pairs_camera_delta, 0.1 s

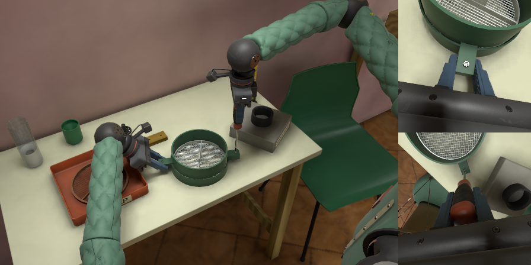R 120 -53 1135, 1 73 68, -4 -68 73, 29. L -119 103 1228, 70 43 56, 17 67 -72, 26. Camera 940, -1 -73 -68

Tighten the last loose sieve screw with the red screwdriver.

R: position x=+0 y=+0 z=+0 rotation rx=-0.3 ry=-20.9 rz=-19.6 grip=-29 | L: position x=+0 y=-1 z=+0 rotation rx=+0.0 ry=-0.2 rz=-0.2 grip=-26
